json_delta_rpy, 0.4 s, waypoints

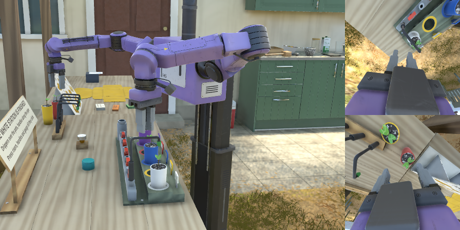R 430 -656 189, -1 2 -100, 31 -95 -2, 76. L 474 376 259, 0 0 -100, -96 -27 0, 26. Base. Camera 1025 1349 626, -53 -80 -28, -84 55 2

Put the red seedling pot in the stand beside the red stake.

{"right": {"position": {"x": 2.1, "y": -18.5, "z": -105.7}, "rotation": {"roll": -0.9, "pitch": -0.3, "yaw": 0.0}}, "left": {"position": {"x": 0.1, "y": 0.5, "z": -0.3}}}
